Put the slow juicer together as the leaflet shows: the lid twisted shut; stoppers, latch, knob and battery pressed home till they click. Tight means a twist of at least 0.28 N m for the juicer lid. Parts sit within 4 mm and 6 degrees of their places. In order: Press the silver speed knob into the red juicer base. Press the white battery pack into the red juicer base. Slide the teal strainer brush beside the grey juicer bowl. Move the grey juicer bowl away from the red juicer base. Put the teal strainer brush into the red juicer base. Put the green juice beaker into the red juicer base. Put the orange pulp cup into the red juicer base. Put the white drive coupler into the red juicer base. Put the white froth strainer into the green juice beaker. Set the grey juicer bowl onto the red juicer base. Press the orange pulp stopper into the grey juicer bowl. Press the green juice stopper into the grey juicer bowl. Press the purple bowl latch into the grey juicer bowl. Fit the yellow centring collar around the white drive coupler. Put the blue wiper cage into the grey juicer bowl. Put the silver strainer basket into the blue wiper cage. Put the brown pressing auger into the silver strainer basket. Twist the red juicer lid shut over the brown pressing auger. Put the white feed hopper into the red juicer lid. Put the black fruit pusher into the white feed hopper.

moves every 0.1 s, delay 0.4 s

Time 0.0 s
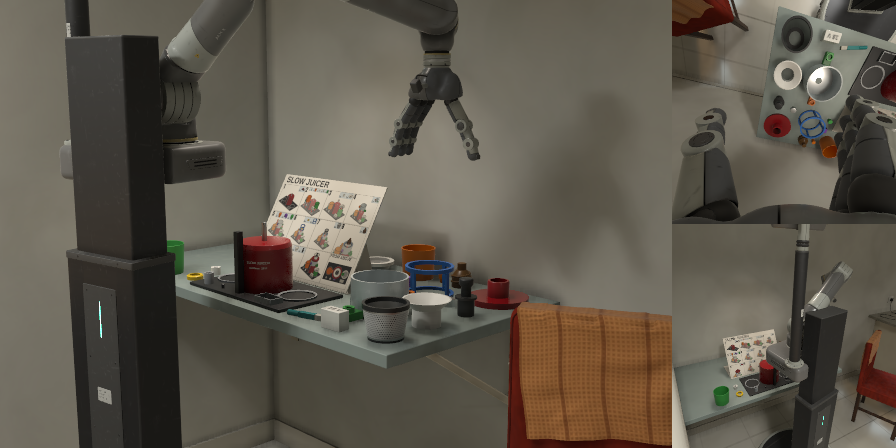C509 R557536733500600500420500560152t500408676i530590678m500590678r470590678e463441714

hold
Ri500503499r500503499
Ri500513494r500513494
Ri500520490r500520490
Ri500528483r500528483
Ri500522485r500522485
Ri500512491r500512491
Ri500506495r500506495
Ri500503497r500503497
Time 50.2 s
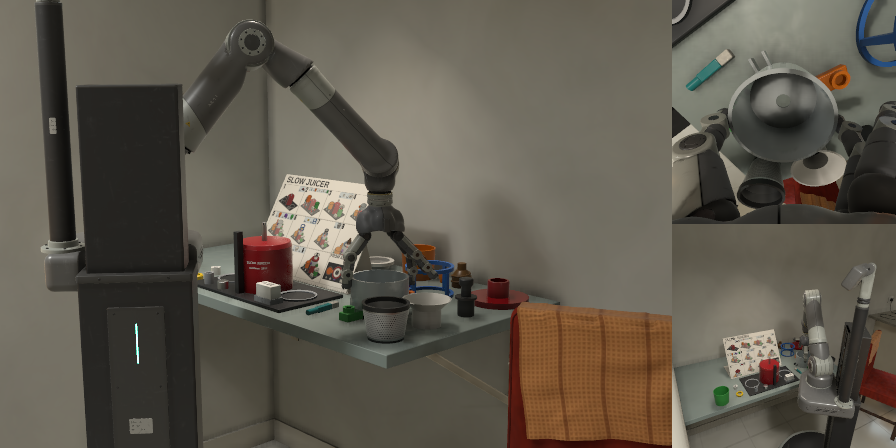C509 R527615760500600499598500522132t500420677i530621660m500575679r470620661e454480750

Ri500494504r500492505
R500499500i500493504r500492505
R500488500r500492504
R500475500
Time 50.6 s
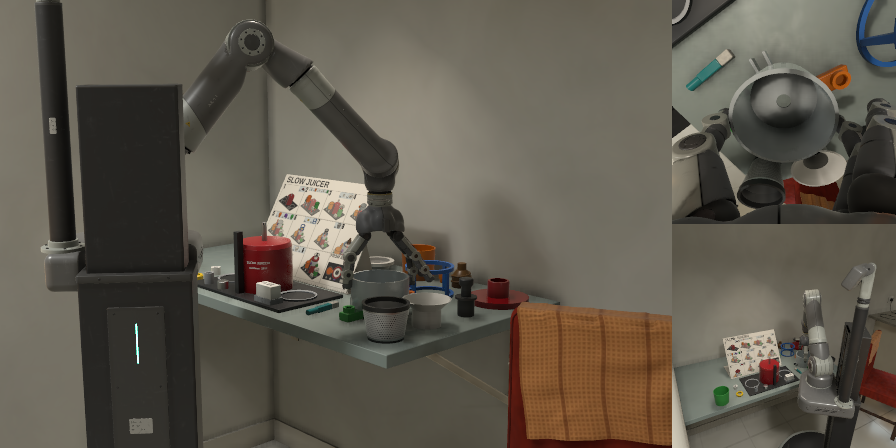C509 R527615760500600499598500522131t500421677i530611668m500576679r470610668e454480750

R500460500i500497501
R500450500i500497501r500496501
R500445500
R500445500t500528503i500496502m500457500r500498501
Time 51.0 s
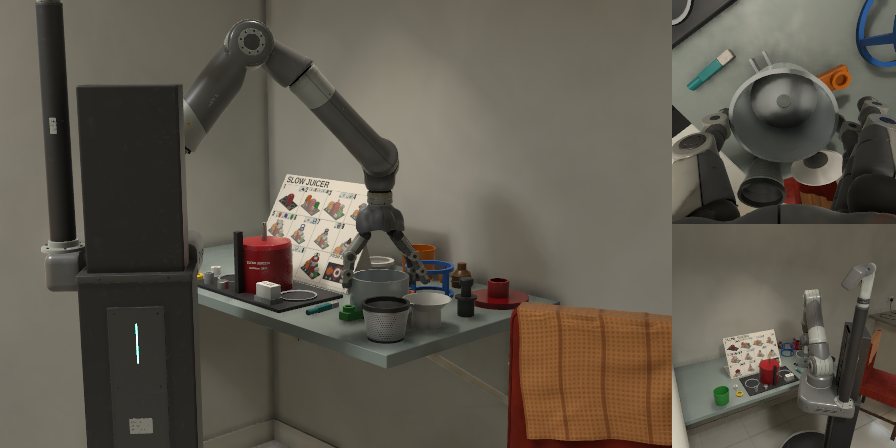C509 R527613760500600499598500522131t500421677i530602673m500576679r470600674e453479750

R501445500
R501445500
R499445501
R497446503500500501500
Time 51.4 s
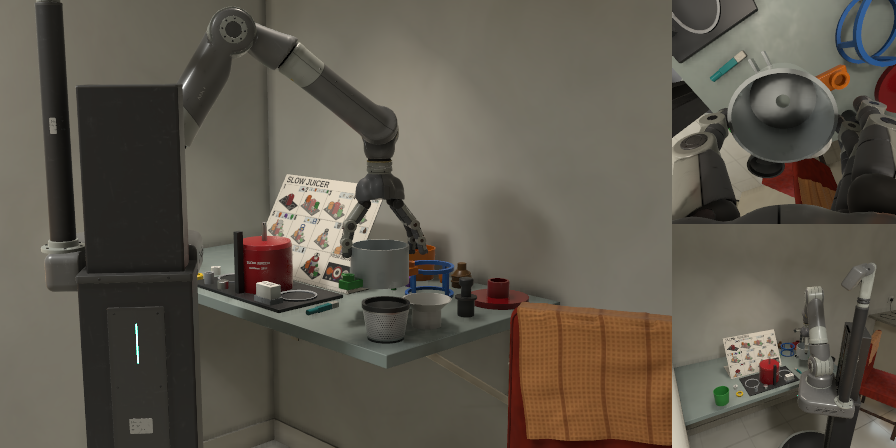C509 R527593760501600500598499522131t500420677i530598675m500575679r470595676e443472747

R491449509
R483455516
R473468526
R465481533
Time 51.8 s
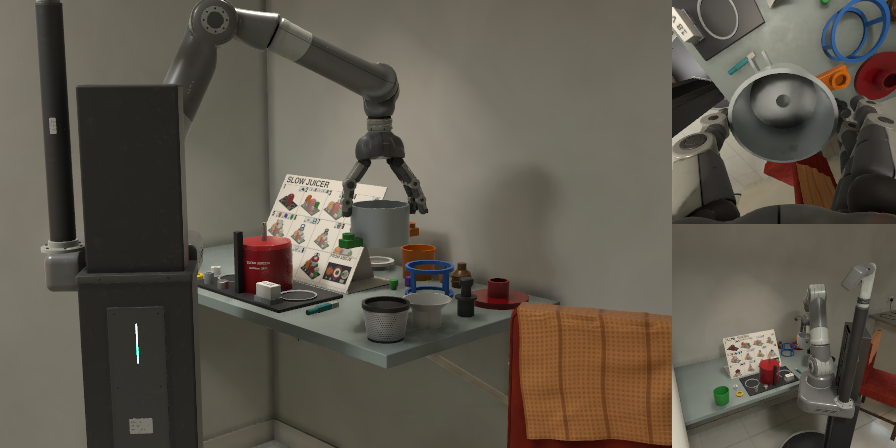C509 R527569760501600500598499522131t500421677i530595677m500575679r470595676e435467743

R461490537
R461493537
R461494537
R461494537
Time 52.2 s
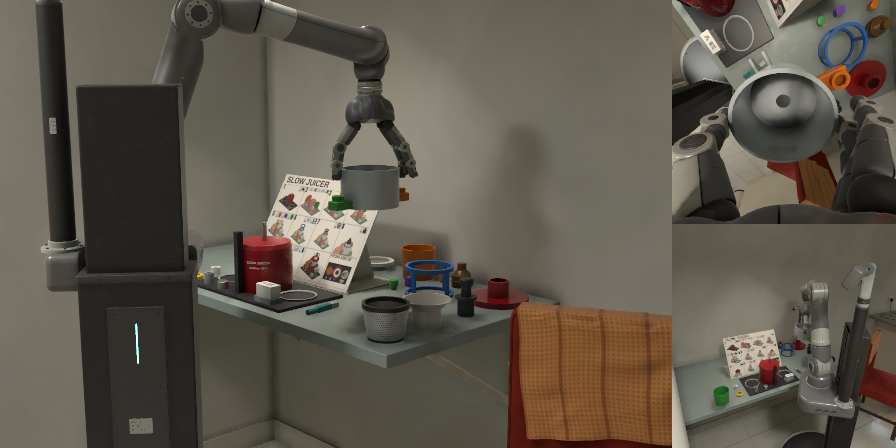C509 R520550767501600500598499522131t500421677i530595677m500575679r470595676e426464740

R461493537
R461494537
R462495537
R463495538
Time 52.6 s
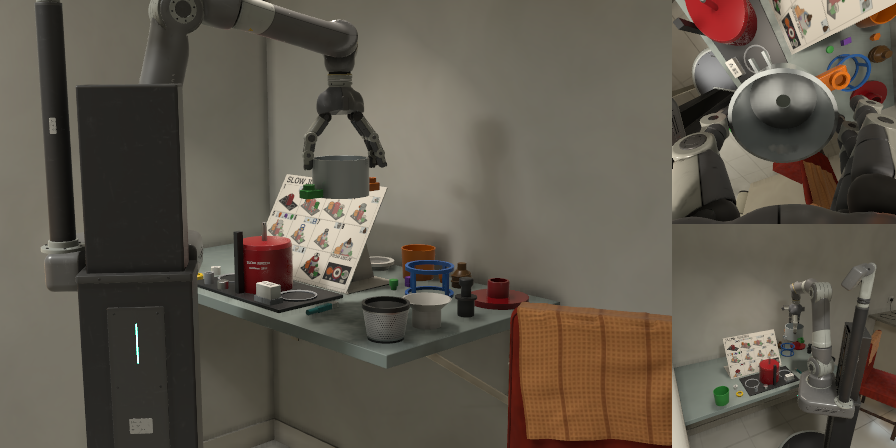C509 R502546783501600499598500522131t500421677i530595677m500575679r470595676e416461738

R464496540
R465498542
R466500543
R468500543
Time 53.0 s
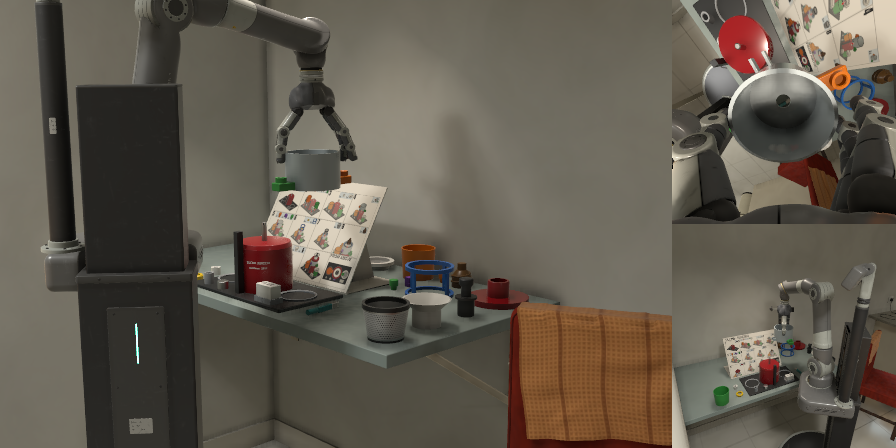C509 R485544799501600499598500522131t500421677i530595677m500575679r470595676e410460736

R469501544
R471502545
R473504546e510507523
R474505546
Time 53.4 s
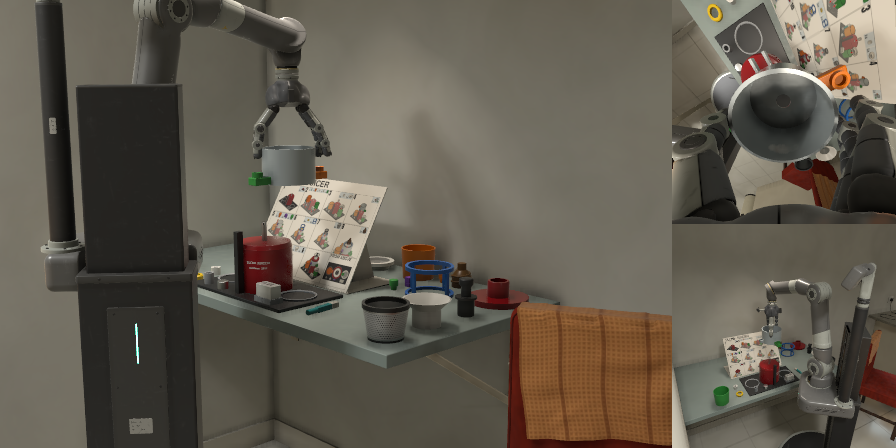C509 R469543818500600499598500522131t500421677i530595677m500575679r470595676e409461740

R476506547
R476507548
R478508548
R479508548
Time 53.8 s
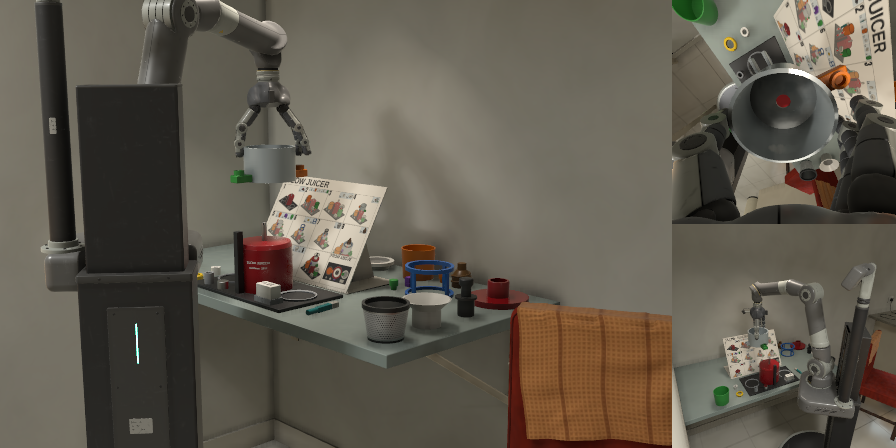C509 R455545838500600499598500522131t500421677i530595677m500575679r470595676e412463750

R478508548
R478508549
R478507548
R479507547
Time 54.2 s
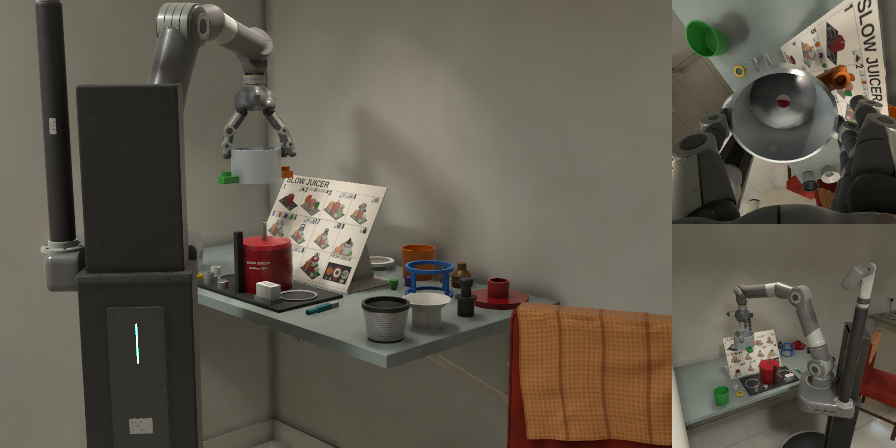C509 R444548859500600499598500522131t500421677i530595677m500575679r470595676e416469765

R480507545
R482507542501501500500
R485509536
R487511530
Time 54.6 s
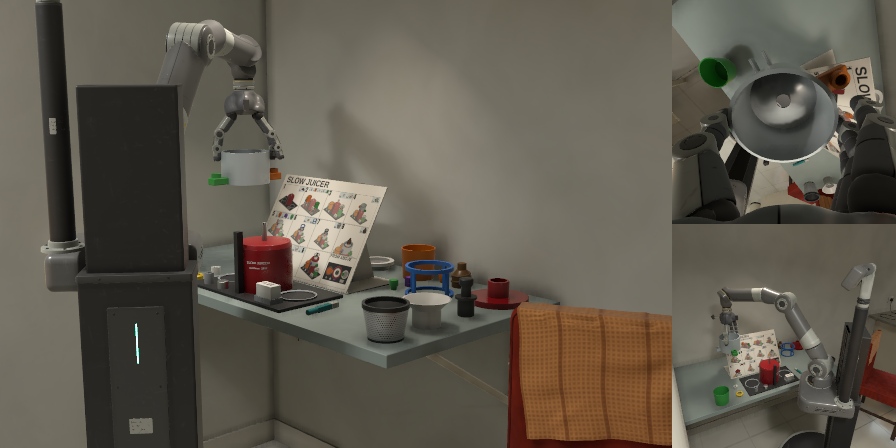C509 R434552880500600499598500522131t500421677i530595677m500575679r470595676e416480784

R489512526501499500500
R489518524
R491532520
R493545515
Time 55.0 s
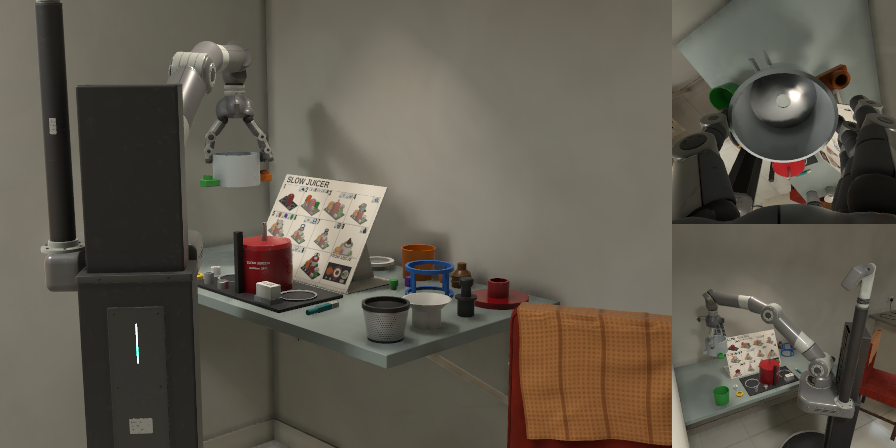C509 R426555898500600499598500521131t500421677i530595677m500575679r470595676e413497802

R497551507
R500553502
R501552500
R500552500
